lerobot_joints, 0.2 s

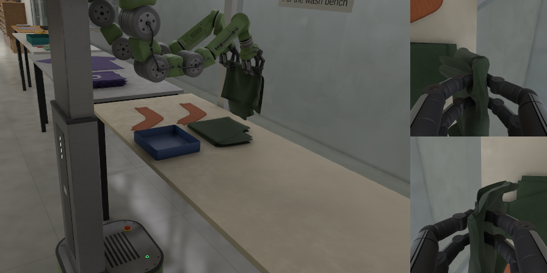R joints -5 17 61 49 135 122 -38, 687 -154 1127, 47 0 -88, -88 0 -47, 2, tips 19 -10 144, 18 8 143, -18 9 143, -18 -11 145. L joints -19 30 40 59 125 128 -30, 687 29 1126, 47 1 -88, 88 1 47, 1, tips 18 10 144, 18 -7 143, -18 -8 143, -18 9 144. Torso joints 769. Base. Camera -434 -1394 1459, 53 76 -38, 83 -55 6
{"right_j1.pos": -5.1, "right_j2.pos": 16.8, "right_j3.pos": 61.3, "right_j4.pos": 48.9, "right_j5.pos": 135.4, "right_j6.pos": 122.3, "right_j7.pos": -38.2, "right_grip.pos": 2, "right_thumb_x.pos": 18.7, "right_thumb_y.pos": -10.2, "right_thumb_z.pos": 143.8, "right_index_x.pos": 18.4, "right_index_y.pos": 8.0, "right_index_z.pos": 143.0, "right_middle_x.pos": -18.4, "right_middle_y.pos": 9.3, "right_middle_z.pos": 143.1, "right_ring_x.pos": -18.4, "right_ring_y.pos": -10.7, "right_ring_z.pos": 144.5, "left_j1.pos": -19.3, "left_j2.pos": 29.9, "left_j3.pos": 40.1, "left_j4.pos": 59.2, "left_j5.pos": 124.8, "left_j6.pos": 128.0, "left_j7.pos": -30.2, "left_grip.pos": 1, "left_thumb_x.pos": 18.4, "left_thumb_y.pos": 10.0, "left_thumb_z.pos": 144.1, "left_index_x.pos": 18.4, "left_index_y.pos": -7.4, "left_index_z.pos": 142.6, "left_middle_x.pos": -18.4, "left_middle_y.pos": -8.4, "left_middle_z.pos": 143.4, "left_ring_x.pos": -18.4, "left_ring_y.pos": 9.3, "left_ring_z.pos": 144.3, "t1.pos": 769.0, "forward.pos": 0.0, "left.pos": 0.0, "turn_left.pos": 0.0}

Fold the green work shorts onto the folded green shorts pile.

{"right_j1.pos": -5.1, "right_j2.pos": 19.8, "right_j3.pos": 58.5, "right_j4.pos": 47.7, "right_j5.pos": 136.8, "right_j6.pos": 119.6, "right_j7.pos": -36.8, "right_grip.pos": 0, "right_thumb_x.pos": 18.6, "right_thumb_y.pos": 17.2, "right_thumb_z.pos": 126.9, "right_index_x.pos": 18.4, "right_index_y.pos": -29.2, "right_index_z.pos": 116.2, "right_middle_x.pos": -18.4, "right_middle_y.pos": -29.4, "right_middle_z.pos": 116.3, "right_ring_x.pos": -18.4, "right_ring_y.pos": 29.4, "right_ring_z.pos": 115.5, "left_j1.pos": -19.0, "left_j2.pos": 32.3, "left_j3.pos": 37.4, "left_j4.pos": 58.1, "left_j5.pos": 126.8, "left_j6.pos": 124.5, "left_j7.pos": -28.2, "left_grip.pos": 0, "left_thumb_x.pos": 18.4, "left_thumb_y.pos": -17.2, "left_thumb_z.pos": 126.4, "left_index_x.pos": 18.4, "left_index_y.pos": 29.2, "left_index_z.pos": 115.7, "left_middle_x.pos": -18.4, "left_middle_y.pos": 29.5, "left_middle_z.pos": 115.1, "left_ring_x.pos": -18.4, "left_ring_y.pos": -30.5, "left_ring_z.pos": 114.6, "t1.pos": 769.0, "forward.pos": 0.0, "left.pos": 0.1, "turn_left.pos": 0.0}
